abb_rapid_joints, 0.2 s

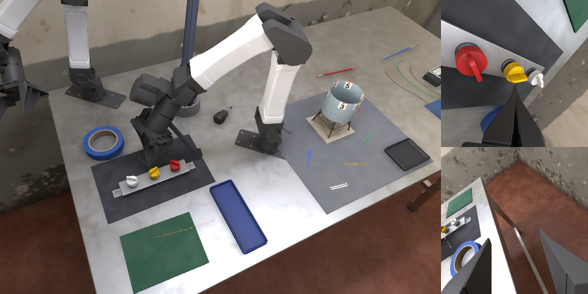R joints -54 -12 142 53 31 103, 311 -360 927, 68 52 -51, 47 -85 -24, 75. L joints 64 -1 129 19 102 -54, 279 16 858, 42 -39 -82, 78 -29 55, 0. Camera 687 308 1558, -59 -15 -79, -32 95 6
T_ROB_R: MoveAbsJ [-54.2,-12.0,142.0,52.7,30.9,103.3], vmax, fine, tool0;
T_ROB_R: g_MoveTo 75.0;
T_ROB_L: MoveAbsJ [63.7,-1.1,128.8,19.0,102.0,-54.3], vmax, fine, tool0;
T_ROB_L: g_MoveTo 0.0;

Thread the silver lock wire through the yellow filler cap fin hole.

T_ROB_L: MoveAbsJ [63.2,-1.4,129.2,18.8,101.8,-54.5], vmax, fine, tool0;
